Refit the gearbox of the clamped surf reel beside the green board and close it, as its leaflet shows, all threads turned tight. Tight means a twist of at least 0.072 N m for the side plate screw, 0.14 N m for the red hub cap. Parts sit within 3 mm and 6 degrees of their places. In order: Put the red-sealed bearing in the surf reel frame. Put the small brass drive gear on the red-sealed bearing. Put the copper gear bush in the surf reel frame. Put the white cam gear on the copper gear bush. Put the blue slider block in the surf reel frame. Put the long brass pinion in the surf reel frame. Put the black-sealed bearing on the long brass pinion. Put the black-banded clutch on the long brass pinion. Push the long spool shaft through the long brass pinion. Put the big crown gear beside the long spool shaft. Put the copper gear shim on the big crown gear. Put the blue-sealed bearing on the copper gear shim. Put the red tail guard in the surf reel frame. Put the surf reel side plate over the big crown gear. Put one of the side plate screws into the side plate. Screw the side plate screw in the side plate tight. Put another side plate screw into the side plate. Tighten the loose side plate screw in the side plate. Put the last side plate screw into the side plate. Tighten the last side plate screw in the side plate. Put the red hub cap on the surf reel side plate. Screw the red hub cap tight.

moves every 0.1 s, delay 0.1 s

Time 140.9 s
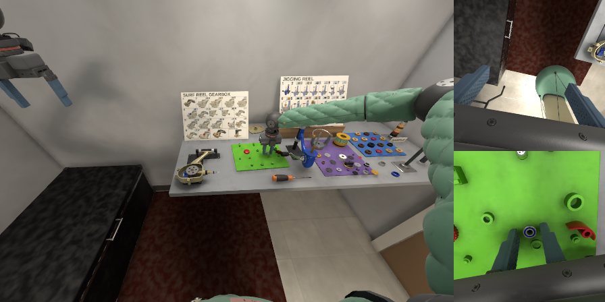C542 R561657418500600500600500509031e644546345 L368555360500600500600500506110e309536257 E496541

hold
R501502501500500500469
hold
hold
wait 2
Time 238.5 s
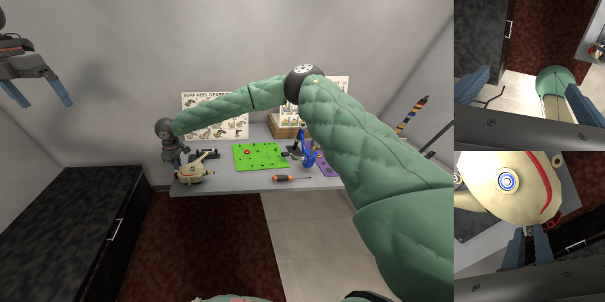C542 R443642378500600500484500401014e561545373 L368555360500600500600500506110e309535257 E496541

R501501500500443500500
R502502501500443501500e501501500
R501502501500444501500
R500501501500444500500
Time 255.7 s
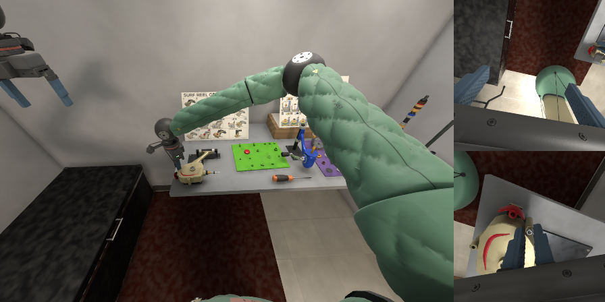C542 R443642378500600500431500572014e559538372 L369555360500600500600500506110e310535257 E496541

R501501501500442500500e500506501
R501502501500442500500
R501501501500441500500
R501502501500441500500e500504500
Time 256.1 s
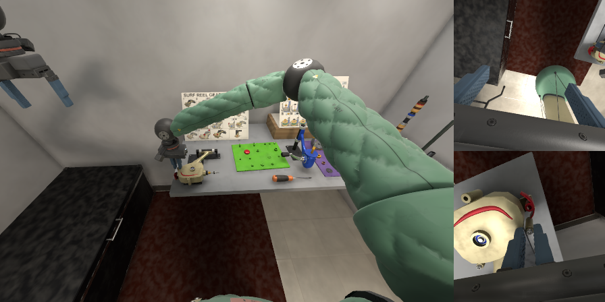C542 R443643378500600500400500497014e560542373 L369555360500600500600500506110e310535257 E496541

R501501501500440500500
R501502501500442500500
R501501501500442500500
R500502500499442500500e500503500
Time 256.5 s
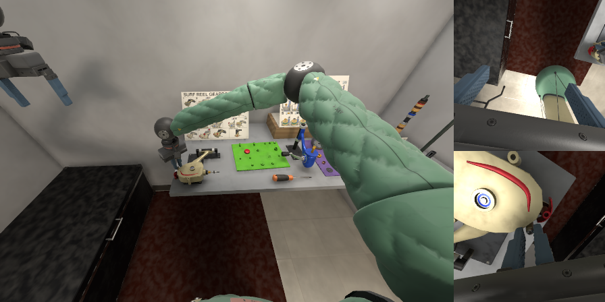C542 R443642378500600500436500423014e561544373 L368554360500600500600500506110e310535257 E496541

R500502501500442500500
R500501501500442500500
R501501501500441500500
R501502501500441500500e500503501
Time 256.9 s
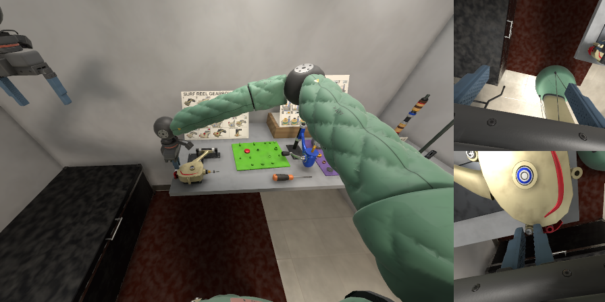C542 R443641377500600500515500401014e562545373 L368553360500600500600500506110e310535257 E496541

R501502501500443500500
R501501501499444500500
R501503501499443500500
R500501502500444500500e499501500
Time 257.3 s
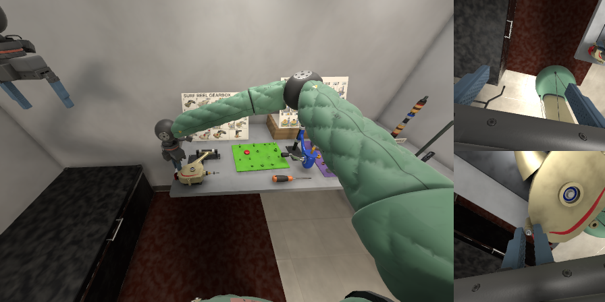C542 R443643377500600500582500442014e562550374 L369556360500600500600500506110e309535257 E496541

R501501501500443500500
R501501500500444500500
R501501501500443500500e500501500
R501502501500443500500
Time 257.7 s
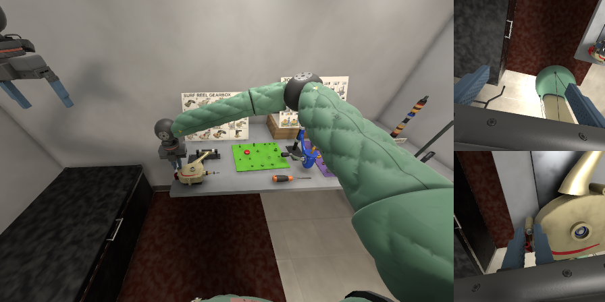C542 R443643377500600500598500519014e563551374 L369555360500600500600500506110e309535257 E496541

R501502501500444500500
R501502501499448500500e499501500
R501501501499464500500
hold
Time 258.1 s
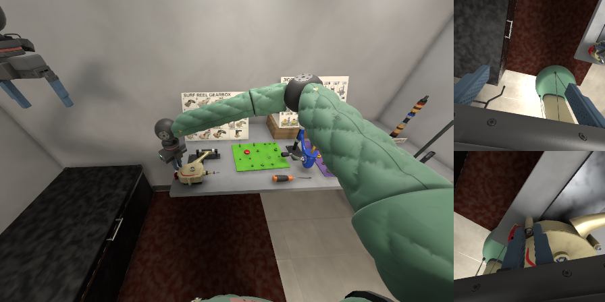C542 R443643378500600500558500581014e563552374 L369555360500600500600500506110e309535257 E496541

R500501501500497500500
hold
R501502501
R501502501500500501486
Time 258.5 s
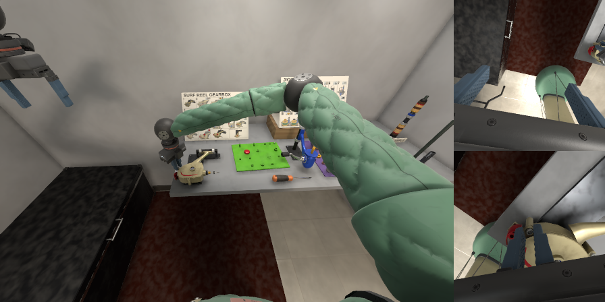C542 R443642378500600500553500585014e563552374 L369555360500600500600500506110e310535257 E496541

hold
R501501501500500500500
hold
R501501501500503500500
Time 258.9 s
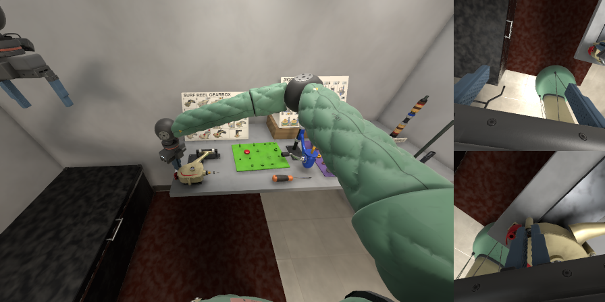C542 R443643378500600500552500585008e564552374 L369555360500600500600500506110e309535257 E496541

R501501501500520500500
R501502501500541500500e497496500
R501502501500554500500 Le499504496
R501502501500557500500e497493499
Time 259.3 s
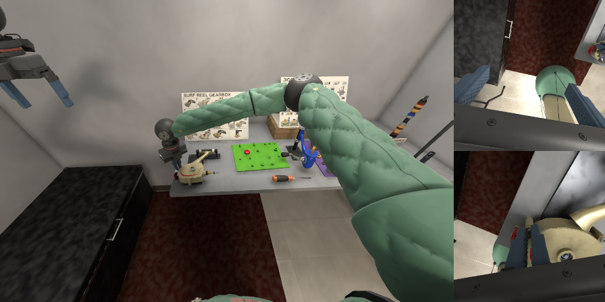C542 R443643378500600500580500560007e563552374 L369556360500600500600500506110e310536257 E496541

R501502501500556500500
R501502501500556500500
R501502501500556500500
R501502501500556500500
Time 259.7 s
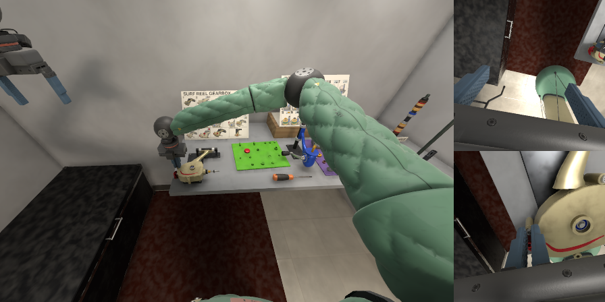C542 R443641378500600500599500483007e563548373 L368553360500600500600500506110e310534257 E496541

R501502501500556500500e497494500
R501502501500557501500
R501502501500556501500
R501502501500556500500e496493499
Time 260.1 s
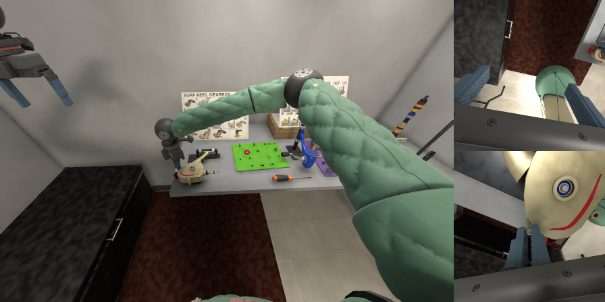C542 R443642378500600500557500418007e562548373 L369555360500600500600500506110e310535257 E496541

R501502501500556500500
R501502501500555500500
R501503501500556500500
R501503501500556500500e495493500
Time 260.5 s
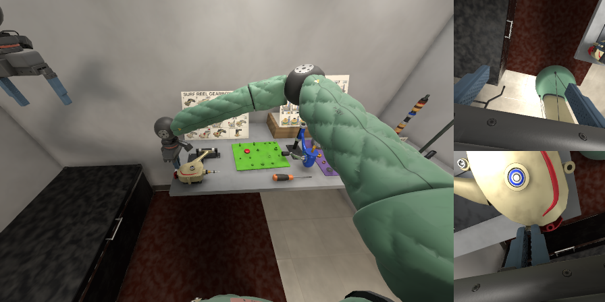C542 R443641378500600500480500402007e562545373 L368554360500600500600500506110e310535257 E496541

R501503501500556500500
R501503501500557500500e495491499
R501503501500558500500
R501503501500559500500
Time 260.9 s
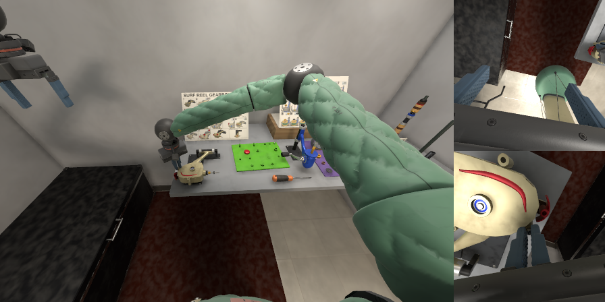C542 R443642378500600500415500447007e561544373 L368555360500600500600500506110e309535257 E496541

R501503501500558500500e495491499
R501503501500559500500
R501503501500560500500
R501503501499559500500e495492499
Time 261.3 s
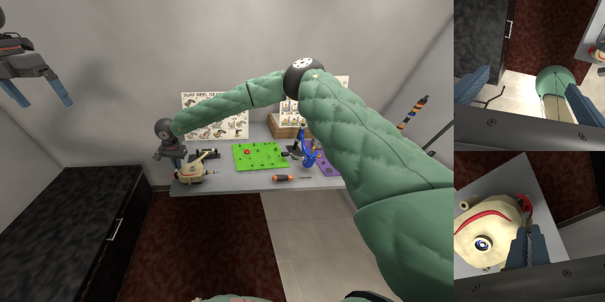C542 R443642378500600500404500528007e560541373 L368555360500600500600500506110e310535257 E496541

R501504501499559500500
R501504501500559500500
R501503501500554500510e494490498
R501502501500534500507
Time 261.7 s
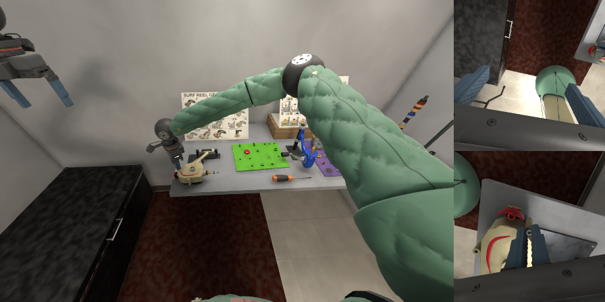C542 R443642378500600500455500590007e558539373 L368555360500600500600500506110e309535257 E496541

R501502500500514500500
R501500500
hold
hold
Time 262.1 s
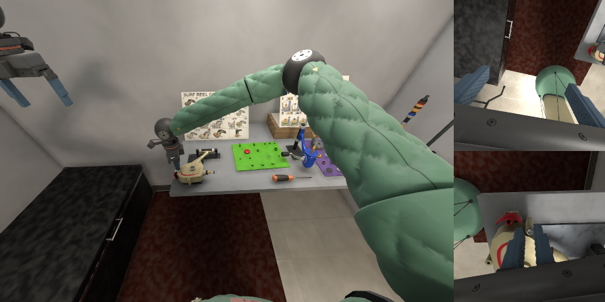C542 R443642377500600500475500597014e558536372 L369554360500600500600500506110e310535257 E496541

hold
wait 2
R500494501500498500500
R502488502500495500500
R512487507500486500500
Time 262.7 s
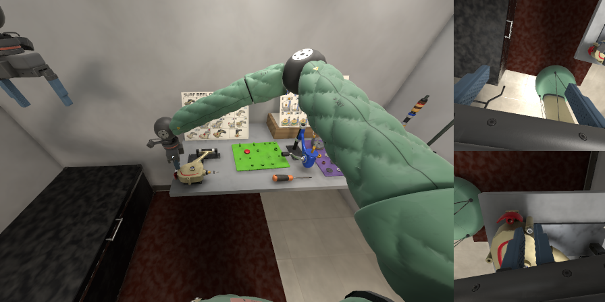C542 R443640377500600500473500596014e558536372 L369554360500600500600500506110e310535257 E496541

R524493512499477500500
R538498520499471500500
R548502525500469500505
R553504527500467500500e548500496
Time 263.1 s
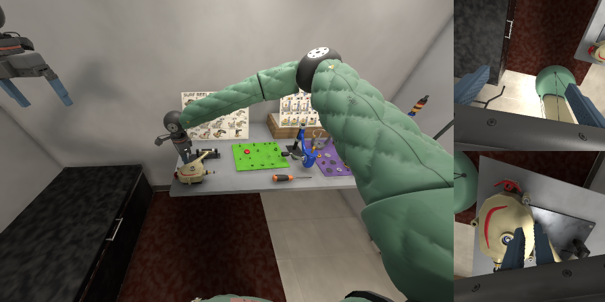C542 R454637383500600500443500582014e568535372 L369554360500600500600500506110e310535257 E496541

R554504527500464500500e548500494
R554504527500462500500e547503493
R553504527500462500500e546505492
R554505528500462500500e546504490
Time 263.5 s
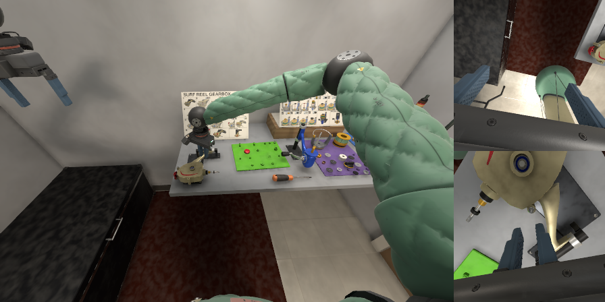C542 R476638393500600500410500544019e588536369 L368554360500600500600500506110e309535257 E496541

R554505528500461500500e543505489
R554505527500461500500e540504488
R554504527500462500500
R553504527500463500500
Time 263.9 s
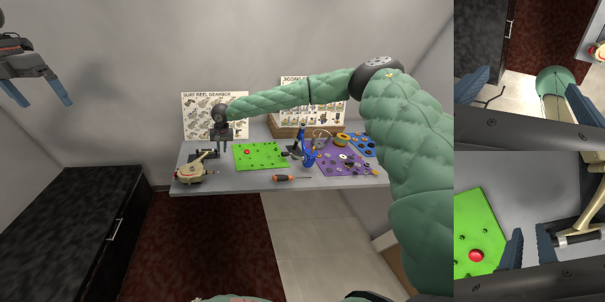C542 R498639404500600500400499491019e606539365 L368554360500600500600500506110e309535257 E496541

R555504528500462500500
R553504528500462500500
R553505527500462500500e531503485
R554505528500461500500
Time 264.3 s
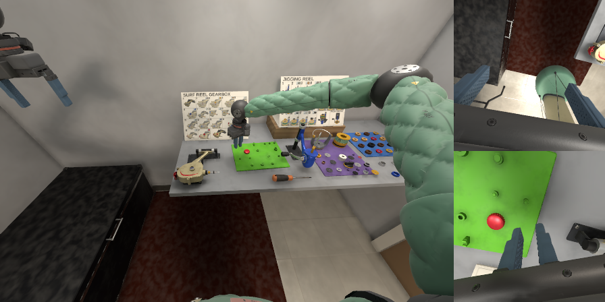C542 R520640415499600500420499441019e621543359 L368554360500600500600500506110e309535257 E496541

R553504527501462500500
R554505527501462500500
R554505527500461499500e523503486
R553504527500462499500
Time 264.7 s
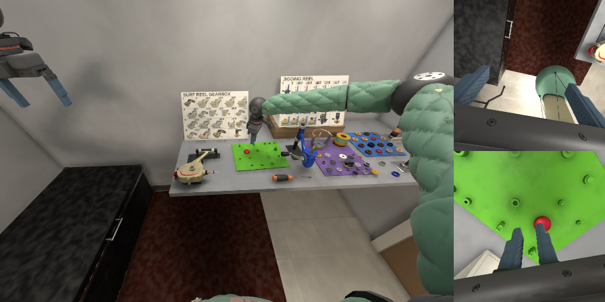C542 R542641426499600500462500407019e633545352 L368554360500600500600500506110e309535257 E496541

R553503528500462500500
R554505527500463500500
R553506527500463500500
R548511524500464500500e512507492
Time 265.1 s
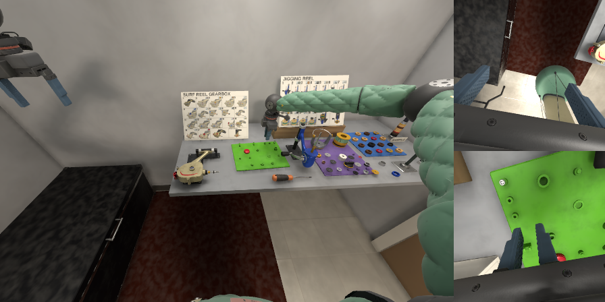C542 R564642436500600500515500401019e641548347 L368554360500600500600500506110e309535257 E496541

R541516521500466500500e508508495
R526520514500473500500e505507496
R511522506500482500500
R502516502
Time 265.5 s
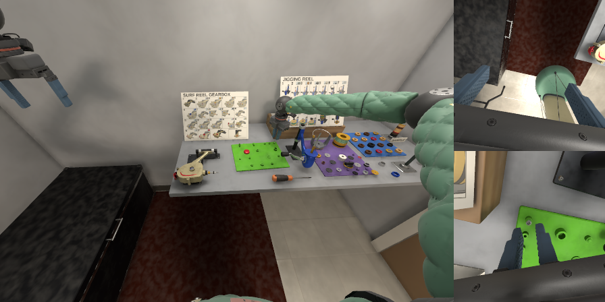C542 R578648443499600499554500416019e643552345 L368554360500600500600500506110e308535257 E496541

R501506502501497500500
hold
R500502500500500500500
hold
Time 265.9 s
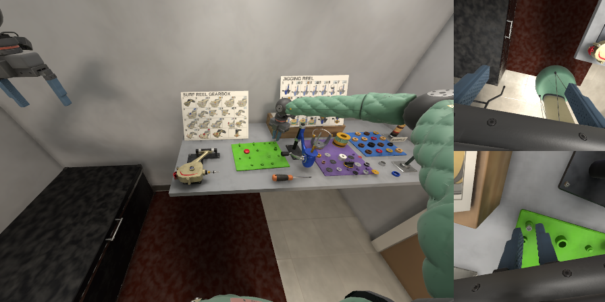C542 R578650443500600500559500419019e643554346 L368554360500600500600500506110e309535257 E496541

R500506501
R501510501
R501512501
R501511501
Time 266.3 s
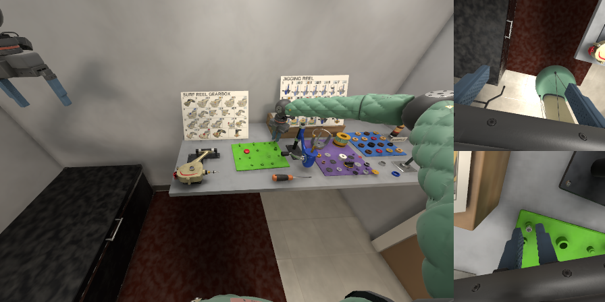C542 R578652443500600500558500419019e643555346 L368554360500600500600500506110e309535257 E496541

R500508501
hold
hold
R501502501500500500481
hold
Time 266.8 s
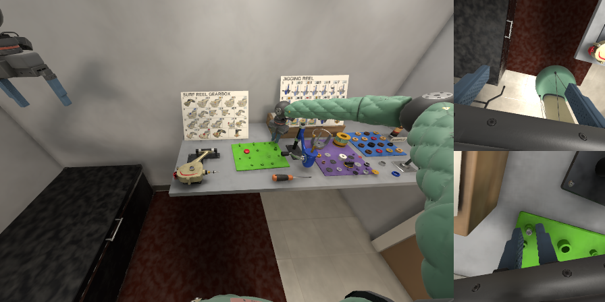C542 R578654443500600500558500419019e643556346 L368554360500600500600500506110e309535257 E496541

R501502501
hold
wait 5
R500503500
hold
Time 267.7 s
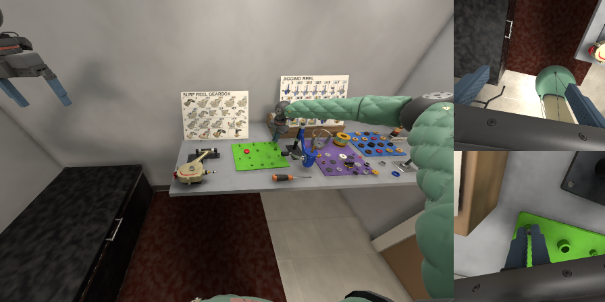C542 R578654443500600500558500419008e643556346 L368554360500600500600500506110e309535257 E496541

hold
R501497501
R501491501
R501486501
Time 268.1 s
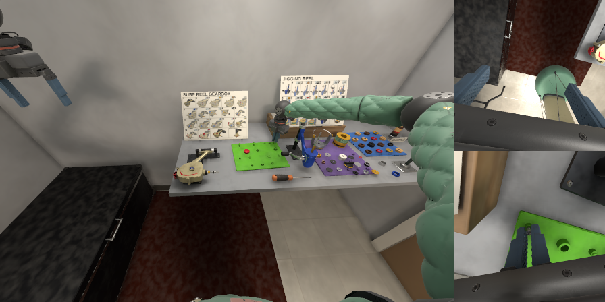C542 R578652443500600500558500419008e643556346 L368554360500600500600500506110e309535257 E496541

R499484500500499500500
R492486495500492500500
R483489489500484500500
R470494480499480500500e500489499
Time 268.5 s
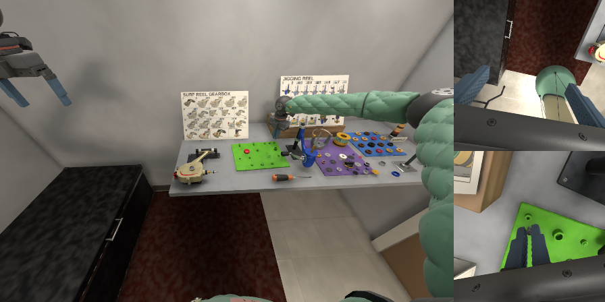C542 R576646441500600500564500423008e644553345 L368554360500600500600500506110e309535257 E496541

R460496473499479500500
R454497469499477500500
R452497467500474500500
R453497468500474500500
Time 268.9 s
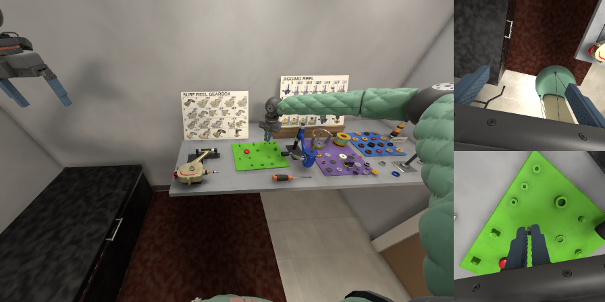C542 R559643430500600500585500448008e642550346 L368554360500600500600500506110e309535257 E496541

R453497468500473500500e488493508
R453497468499474501500e486491509
R453497468499474501500
R453498467499474500500
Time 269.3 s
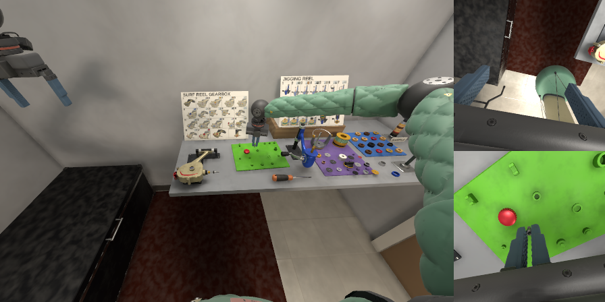C542 R539641416500600500599500483008e638548349 L368554360500600500600500506110e309535257 E496541

R452497467500473500500
R454497468500473500500
R453497467499473501500e474494514
R453497467499474500500
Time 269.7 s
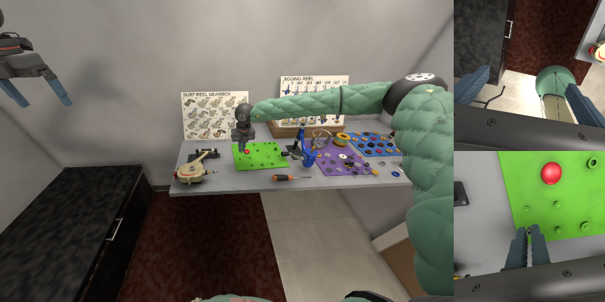C542 R519639403500600500598499522008e629547355 L368554360500600500600500506110e309535257 E496541

R453497468500474500500
R452498467500473501500
R453497468499473501500e467494514
R454496469499474500500
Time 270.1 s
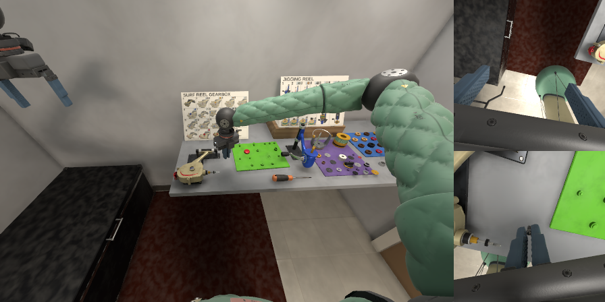C542 R499637389500600500582500557008e617546361 L368555360500600500600500506110e309535257 E496541

R454496468500474500500
R453497467500473500500
R453497467500473501500
R454497469499475501500e454497511
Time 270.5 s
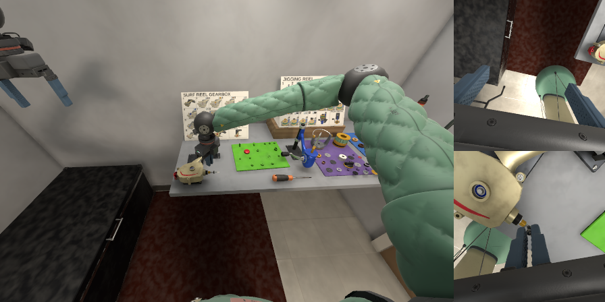C542 R479635375501600500555500584008e601544367 L368554360500600500600500506110e309535257 E496541

R454498469499476501500
R460500472500478500500
R469504478500481500500
R482509488500487501500
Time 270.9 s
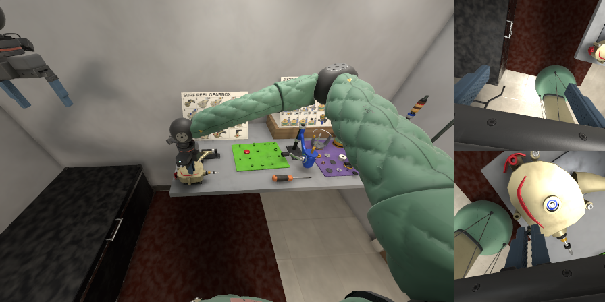C542 R462635363500600500524500597008e584544371 L368555360500600500600500506110e309535257 E496541

R494513496500492501500
R500510501
hold
R500502501500500500500
